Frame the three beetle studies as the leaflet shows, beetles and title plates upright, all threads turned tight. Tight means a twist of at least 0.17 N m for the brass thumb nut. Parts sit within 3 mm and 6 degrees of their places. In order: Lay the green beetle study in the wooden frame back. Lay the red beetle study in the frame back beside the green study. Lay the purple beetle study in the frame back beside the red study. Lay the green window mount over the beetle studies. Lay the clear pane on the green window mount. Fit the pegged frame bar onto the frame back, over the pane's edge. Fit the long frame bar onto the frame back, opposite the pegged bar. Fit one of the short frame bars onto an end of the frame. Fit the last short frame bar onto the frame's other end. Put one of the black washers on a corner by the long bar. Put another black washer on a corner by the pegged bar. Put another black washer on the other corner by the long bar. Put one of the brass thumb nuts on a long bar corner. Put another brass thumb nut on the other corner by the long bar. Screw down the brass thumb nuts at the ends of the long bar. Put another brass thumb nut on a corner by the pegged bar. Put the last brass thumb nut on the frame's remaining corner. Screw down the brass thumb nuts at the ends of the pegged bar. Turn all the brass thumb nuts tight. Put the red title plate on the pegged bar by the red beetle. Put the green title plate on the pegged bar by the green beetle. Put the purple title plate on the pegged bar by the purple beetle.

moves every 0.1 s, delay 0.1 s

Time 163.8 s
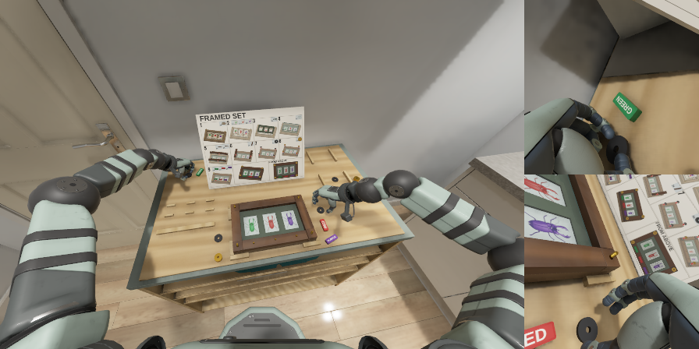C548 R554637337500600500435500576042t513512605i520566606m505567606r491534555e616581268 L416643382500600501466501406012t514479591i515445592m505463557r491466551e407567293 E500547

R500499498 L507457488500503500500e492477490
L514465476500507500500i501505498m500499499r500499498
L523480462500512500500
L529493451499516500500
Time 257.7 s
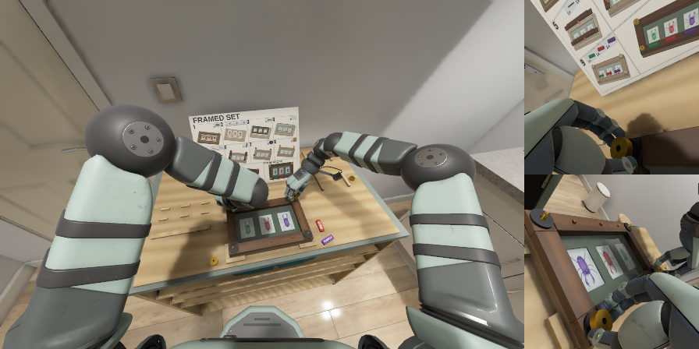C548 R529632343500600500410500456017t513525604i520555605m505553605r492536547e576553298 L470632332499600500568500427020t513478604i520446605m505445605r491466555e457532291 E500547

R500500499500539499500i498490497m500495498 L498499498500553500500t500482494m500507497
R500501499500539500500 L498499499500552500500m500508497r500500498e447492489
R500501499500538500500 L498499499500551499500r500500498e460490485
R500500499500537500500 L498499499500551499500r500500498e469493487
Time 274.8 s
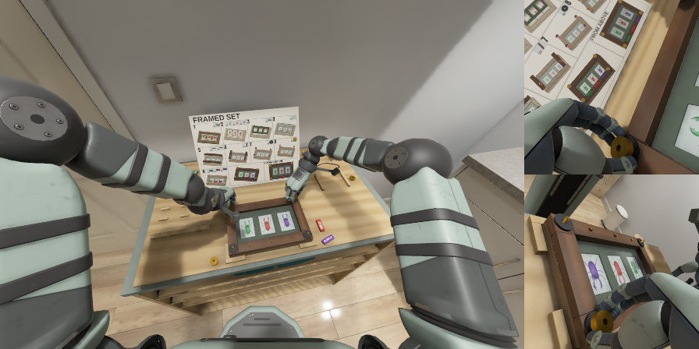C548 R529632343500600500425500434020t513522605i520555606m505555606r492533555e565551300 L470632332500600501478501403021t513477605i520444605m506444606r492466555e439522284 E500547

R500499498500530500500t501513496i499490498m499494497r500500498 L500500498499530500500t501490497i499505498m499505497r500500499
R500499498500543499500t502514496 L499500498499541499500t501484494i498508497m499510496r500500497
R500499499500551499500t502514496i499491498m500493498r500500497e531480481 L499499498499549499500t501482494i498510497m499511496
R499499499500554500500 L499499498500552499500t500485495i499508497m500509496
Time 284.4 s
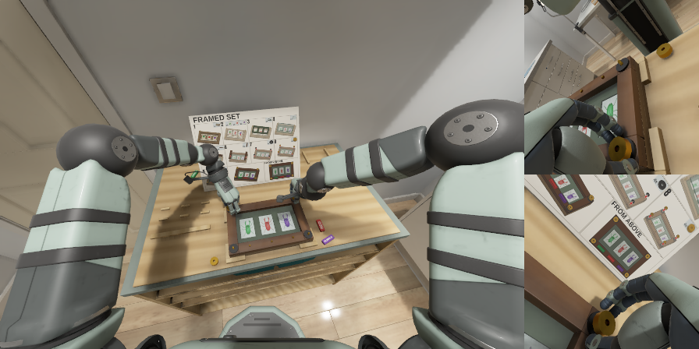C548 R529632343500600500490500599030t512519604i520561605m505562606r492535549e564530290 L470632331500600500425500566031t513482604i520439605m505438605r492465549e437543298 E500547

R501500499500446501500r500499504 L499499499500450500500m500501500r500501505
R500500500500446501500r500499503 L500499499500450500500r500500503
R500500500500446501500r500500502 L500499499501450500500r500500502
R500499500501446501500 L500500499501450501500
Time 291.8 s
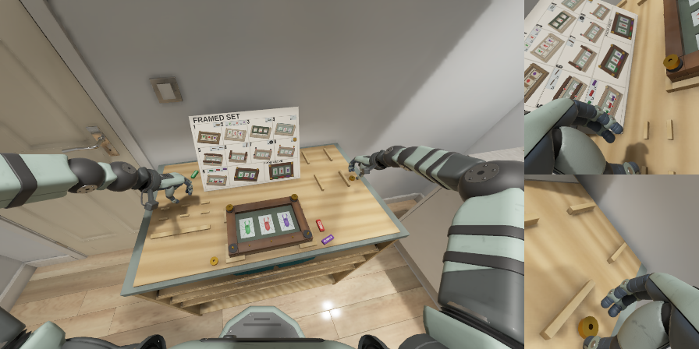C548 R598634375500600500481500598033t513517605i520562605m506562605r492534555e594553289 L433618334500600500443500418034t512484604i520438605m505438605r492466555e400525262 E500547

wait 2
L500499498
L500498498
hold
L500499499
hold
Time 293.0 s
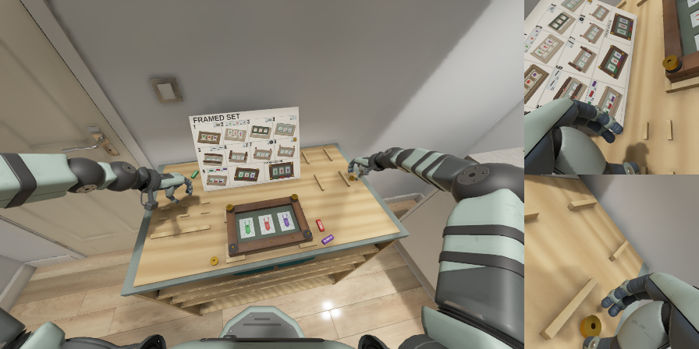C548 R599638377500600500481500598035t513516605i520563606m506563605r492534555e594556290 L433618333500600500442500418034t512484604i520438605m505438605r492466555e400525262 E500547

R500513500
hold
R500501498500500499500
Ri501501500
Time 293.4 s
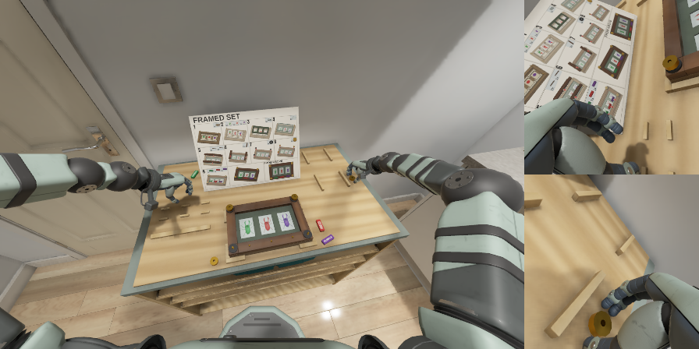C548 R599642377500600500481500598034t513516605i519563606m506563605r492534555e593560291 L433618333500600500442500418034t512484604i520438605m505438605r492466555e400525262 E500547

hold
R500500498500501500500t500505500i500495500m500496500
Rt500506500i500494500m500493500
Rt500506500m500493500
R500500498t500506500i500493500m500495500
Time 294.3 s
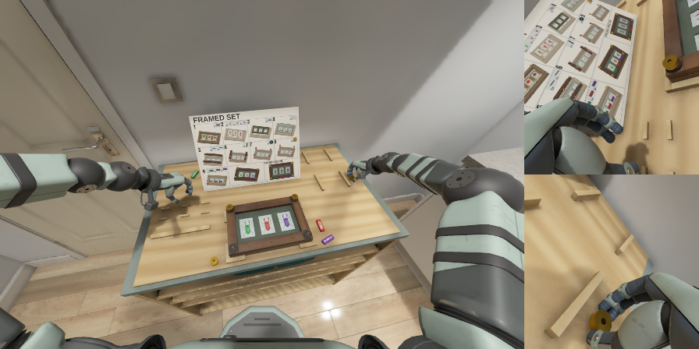C548 R599642377500600501482499598020t513523605i520556606m506555606r492534555e593560291 L433618333500600500442500418034t512484604i520438605m505438605r492466555e400525262 E500547

R495485496500495500500t502522492m499490496r500500497
R486485490500487500500t502521491i498488496m500489495
R474486481500477500500r500500498
R462488473500467500500r500500498
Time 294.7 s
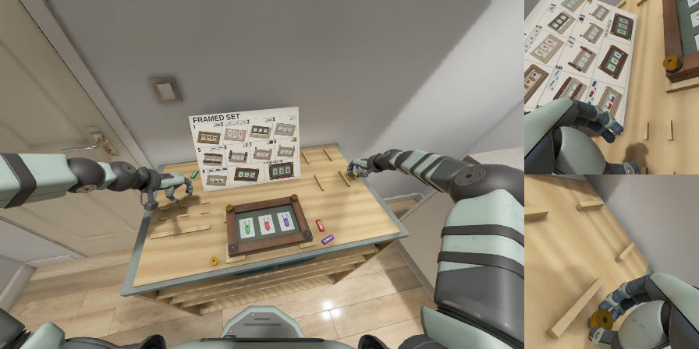C548 R596638375500600500473500596016t513526604i520556605m505554605r492534552e594556290 L433618333500600500442500418034t512484604i520438605m505438605r492466555e400524262 E500547

R455490469500460501500
R453490467500458501500r500500498
R453490467500457501500e494491500
R453490467500457500500t501521492r500500498e491492503
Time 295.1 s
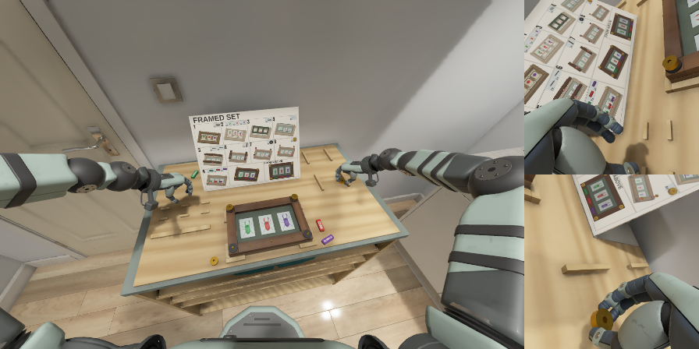C548 R582634365500600500434500575016t513526603i520555605m505554604r492534551e594549287 L433618333500600500442500418034t512484604i520438605m505438605r492466555e400525262 E500547

R452490466500457500500e484491507
R452490466499457501500
R453490466499457501500r500501499
R453491467500458501500
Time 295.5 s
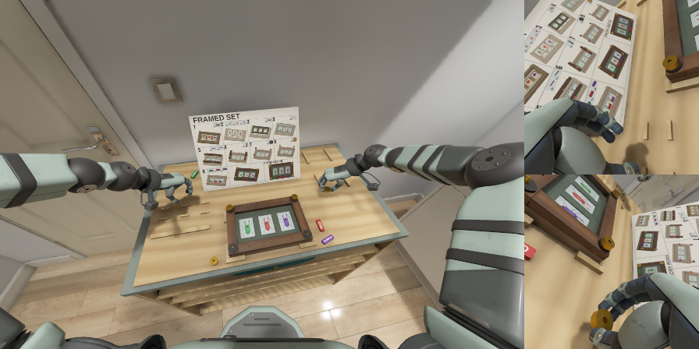C548 R560630350500600501401500514016t512526603i520555605m505554604r492534548e588544289 L433618333500600500442500418034t512484604i520438605m505438605r492466555e400525262 E500547

R454491468500459500500
R457491469500461500500
R464492473499467500500t502520493r499501499
R473494480499476501500
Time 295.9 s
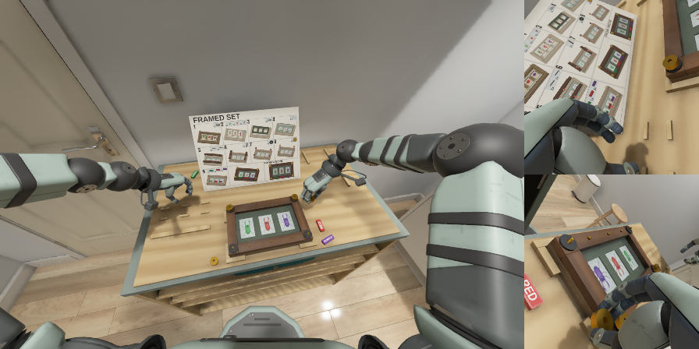C548 R541627336500600501410501456016t512526603i520555605m505554604r492535548e574539293 L433618333500600500442500418034t512484604i520438605m505438605r492466555e400524262 E500547

R484496488500485501500
hold
R500500498
Ri498490496m500490496
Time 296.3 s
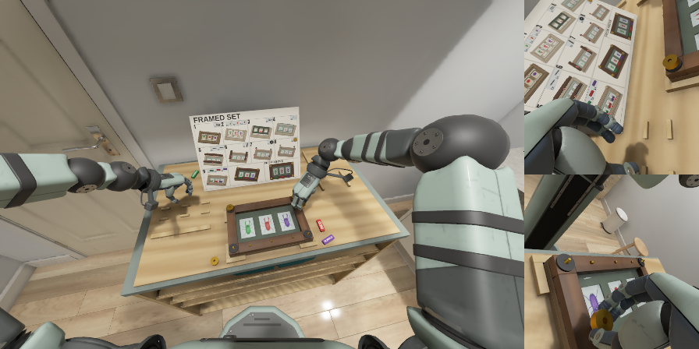C548 R533625331500600500424500435016t512526604i520555605m505554604r491536547e566537294 L433618333500600500442500418034t512484604i520438605m505438605r492466555e400524262 E500547

hold
hold
Rt503521492i498489497 B499500500
B490498500
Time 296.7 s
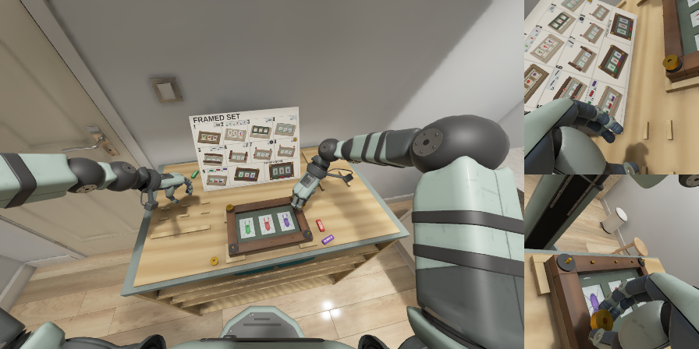C548 R533625331500600500424500435017t512525604i520555605m506554604r491536547e566537294 L433618333500600500442500418034t512484604i520438605m505438605r492466555e400524262 E500547

R501499498 B475496501
B460493502
B453492502
B456492502
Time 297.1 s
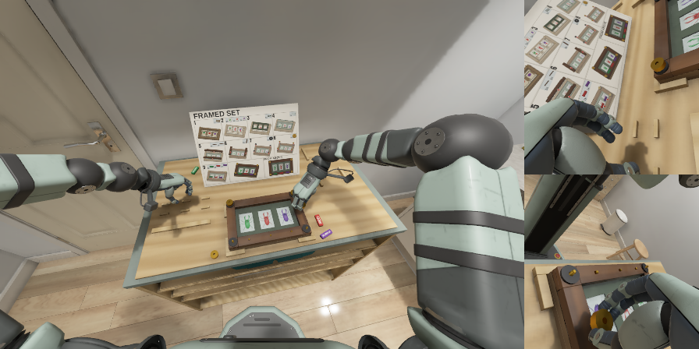C548 R533626329500600499424499435017t512526604i520555605m506554604r491536547e567536290 L433618332500600499442500418034t512484604i520438605m505438605r492466555e400524258 E500547

B467494501
B484497501
hold
hold
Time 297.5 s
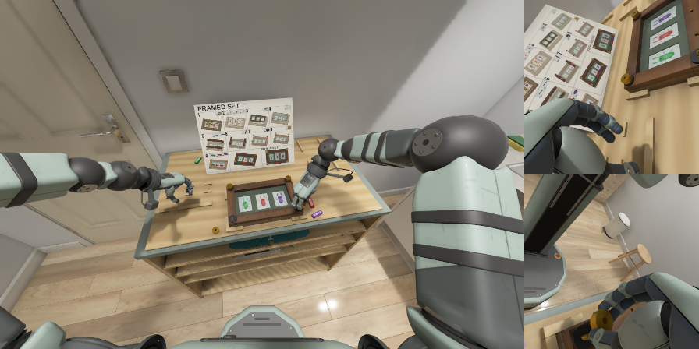C547 R533625332500600501424500435017t512526604i520555605m506554604r491536547e566538298 L433617335500600501442501418034t512484604i520438605m505438605r492466555e400525266 E500547

hold
hold
hold
hold
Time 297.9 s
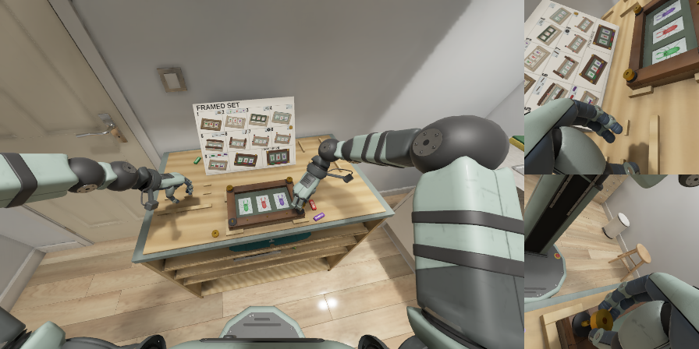C548 R533626330500600500424499435017t512526604i520555605m506554604r491536547e567537292 L433618333500600500442500418034t512484604i520438605m505438605r492466555e400524260 E500547

hold
hold
hold
hold
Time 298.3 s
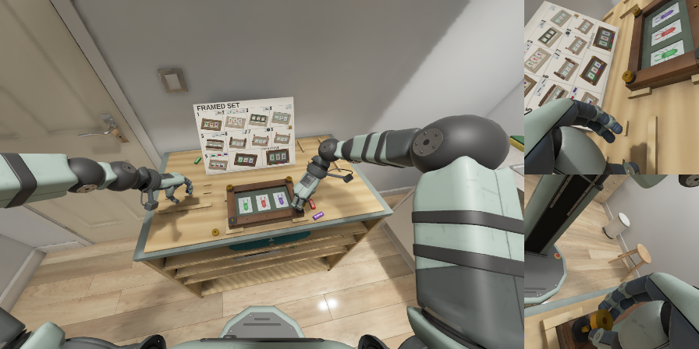C548 R533625331500600500424500435017t512526604i520555605m506554604r491536547e566537294 L433618334500600500442500418034t512484604i520438605m505438605r492466555e400525262 E500547

R500506498
R500512499
R500512501
R500507501
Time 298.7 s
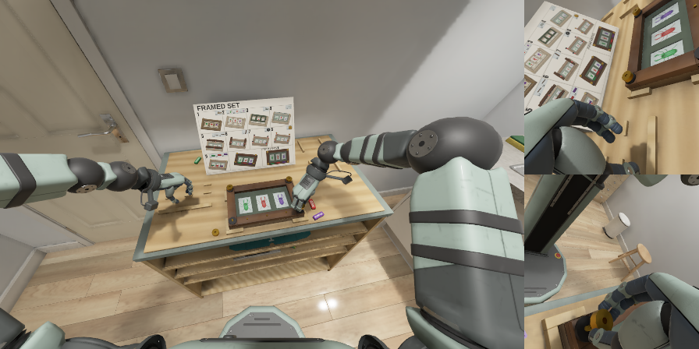C548 R533628331500600500424500435017t512526604i520555605m506554604r491536547e566539295 L433618333500600500442500418034t512484604i520438605m505438605r492466555e400525262 E500547

R499504499
R498503497
R499503497
R499504498
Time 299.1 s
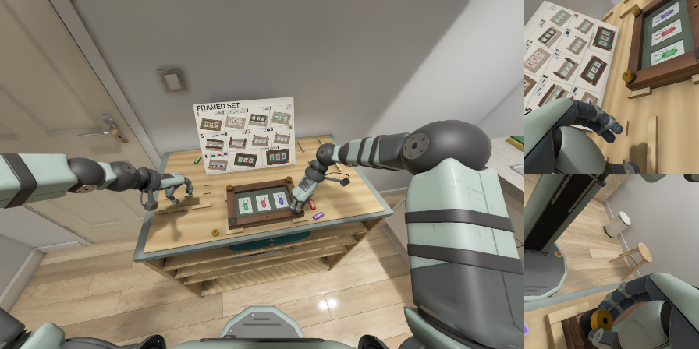C548 R533630331500600500424500435017t513525604i520555605m506554604r491536547e565540296 L433618333500600500442500418034t512484604i520438605m505438605r492466555e400524262 E500547

R500505499
R500504499
R499501498500500500500m499492497
Rt503520493i498490497m499493497
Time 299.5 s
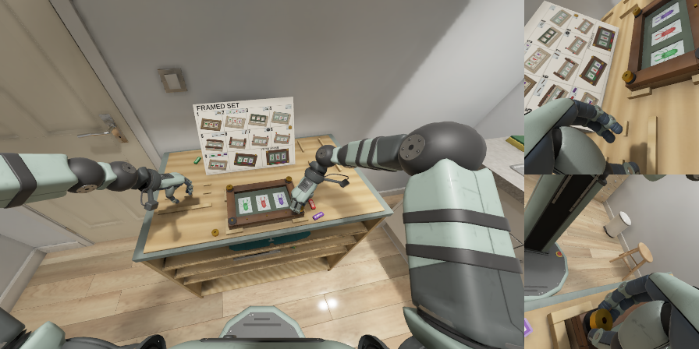C548 R533632331500600500424500435016t513525604i520555605m506553604r491536547e565541296 L433618333500600500442500418034t512484604i520438605m505438605r492466555e400525262 E500547

hold
R499501499
hold
L501500498500501500500t500501500i500499500m500499500
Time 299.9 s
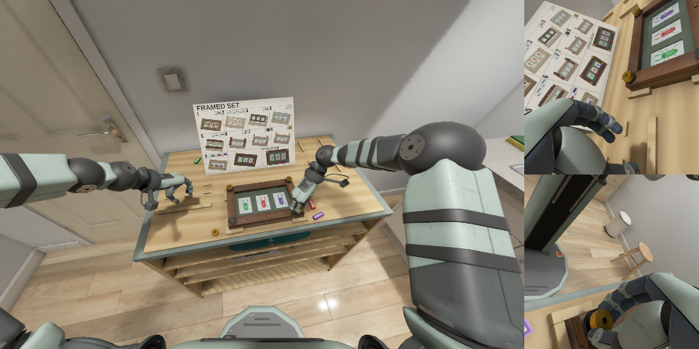C548 R533632331500600500424500435016t514525604i520555605m505553604r491536547e565541296 L433618333500600500442500418034t512484604i520438605m505438605r492466555e400525262 E500547

Rt502521492 L509505492500505500500
L519512484500511500500
L530519475500517500500
L538523469500522500500
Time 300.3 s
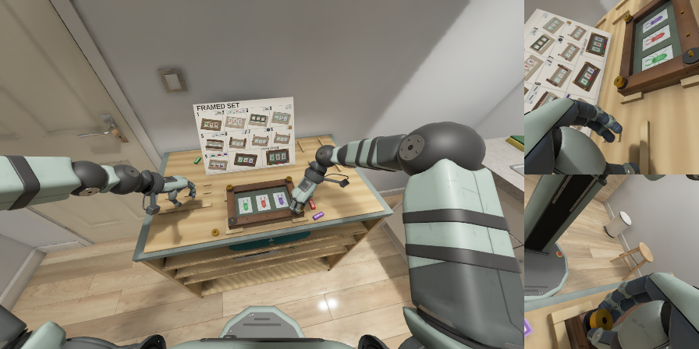C548 R533632331500600500424500435016t514525604i520555605m505553604r491536547e565541296 L437620330500600500436500423035t512484604i520437605m505437605r492466555e400525263 E500547

L541525467500523500500
Rt501522491i498489496 L539524468500522499500
L531519475500518499500
L521513482500512500500
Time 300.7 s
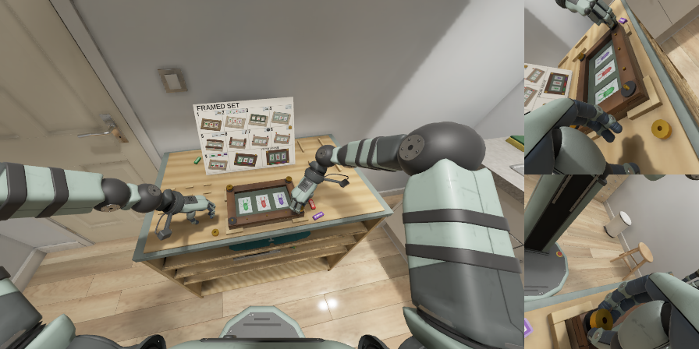C548 R533632331500600500424500435016t514525604i520555605m505553604r491536547e565541296 L451629319500600500418500443035t512484604i520437605m505437605r492466555e403528271 E500547

L511506490500506500500
hold
L500500499
hold
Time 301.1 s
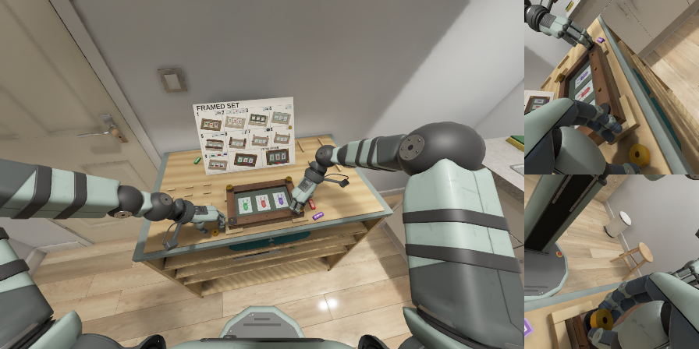C548 R533632331500600500424500435016t513525604i520555605m505553604r491536547e564541296 L458634313500600500410500457035t512485604i520437605m505437605r492466555e405530275 E500547

L500501499
L500510500
L500519500
L500522501
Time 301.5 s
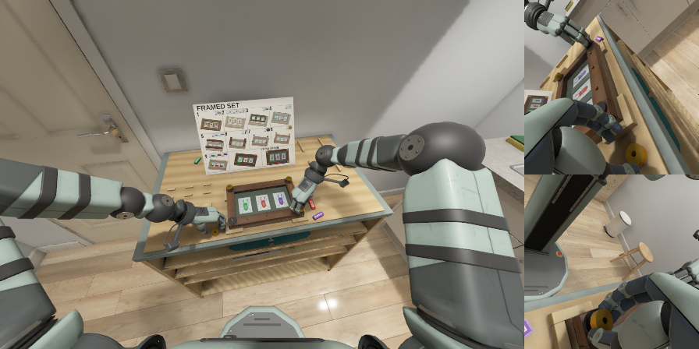C548 R533632331500600500424500435016t513525604i520555605m505553604r491536547e565541297 L459637313500600500410500457035t512485604i520437605m505437605r492466555e405531276 E500547

L500518500
L500510499
Rt500522491i498488496m500492497
Lm500498500
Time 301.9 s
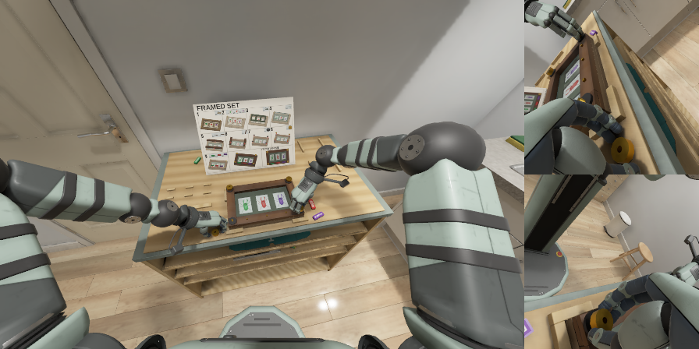C548 R533632331500600500424500435016t513525604i520555605m505553604r491536547e565541296 L459643314500600500410500456035t512485604i520437605m505438605r492466555e405536281 E500547

hold
Lt500498500i500502500m500501500
L500501499500501500500t500494500i500506500m500504501
Lt500491500
Lt500495500i500506500m500504500
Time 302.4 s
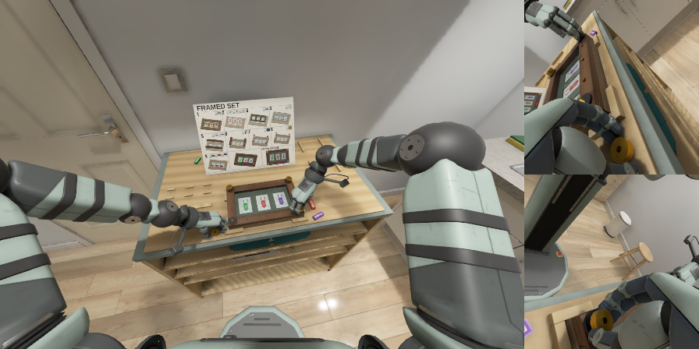C548 R533632331500600500424500435016t513525604i520555605m505553604r491536547e565541297 L459643314500600501410501457033t512484604i520438605m505439605r492466555e405537281 E500547

L499500499t500494500i500506500m500506500
Lt500494500i500505500
L500499499
L500494499t501490497i499504498m500503498
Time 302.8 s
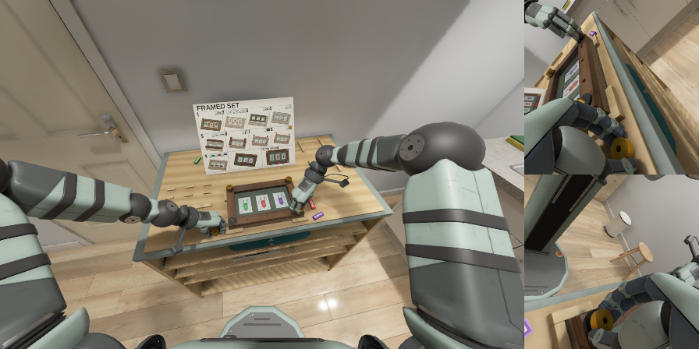C548 R533632331500600500424500435016t513525604i520555605m505553604r491536547e565541297 L459643314500600501410501457021t512479605i520446606m505445606r492466555e405537281 E500547

L500488499500498500500t502482494i498508497m500508496r500500498
L499480499500492500500
L500475499500485500500t500492498i499505499m500505498r500500497
L504472501500474500500t501488496i499507498m500507497
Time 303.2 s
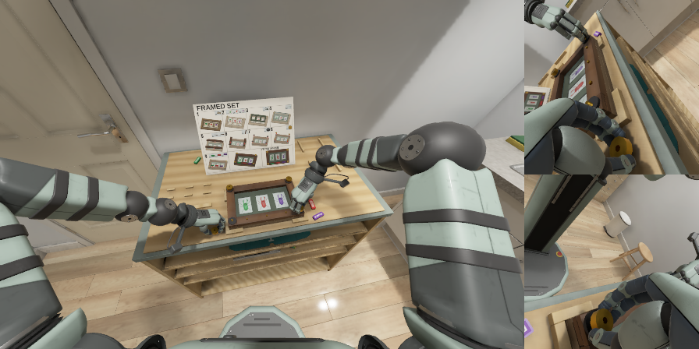C548 R533632331500600500424500435016t513525604i520555605m505553604r491536547e565541296 L459638313500600500412500453017t513476604i520447605m505446605r492466554e405533278 E500547

L511472504500466500500t501485495i499508497m500508496r500500498
L522480509500464501500t501484494r500500498e544473505
L531490513500466501500t501480493i499510497m499510496r500500498e566478516
L532496513500472500500t502477492i498511497m499511496r500500498
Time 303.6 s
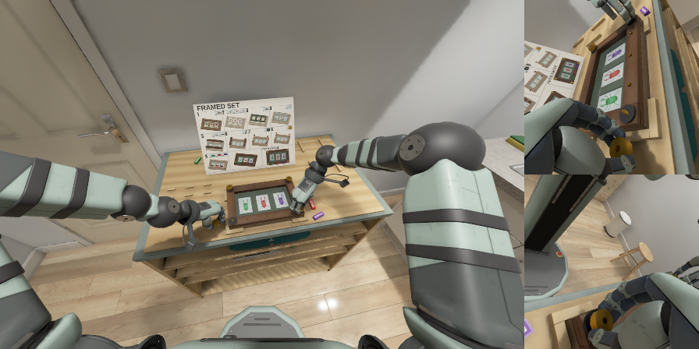C548 R533632331500600500424500436016t513525604i520554605m505552604r491536547e565541297 L462629315500600500435500424017t513476604i520448605m506446605r492466552e415522274 E500547

L526499510500480499500r500500498
L514499505500489499500t502479493r500499498
Lt501485496i499508498m500508497r500499498
Lt500487496i500507497m500507497
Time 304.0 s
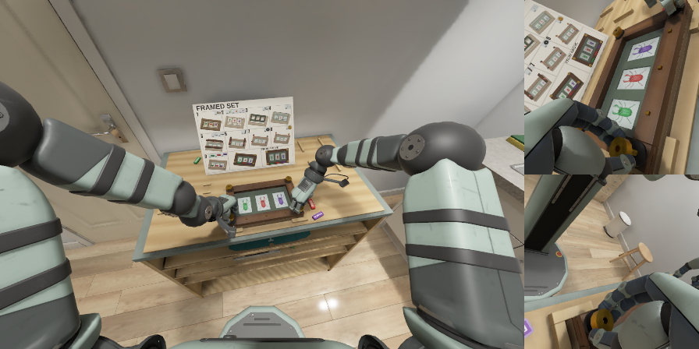C548 R532632331500600500424500435016t512525603i520555605m504553604r491536547e564541296 L474627320500600500466500406016t513476604i519448605m505446605r492466549e437517278 E500547

L499500499t500489497i500506498m500506498r500499499
Lt500490497i499504498m500505498
L499503498501500498500i499504499r500499499
L498506498502500497500r500499499
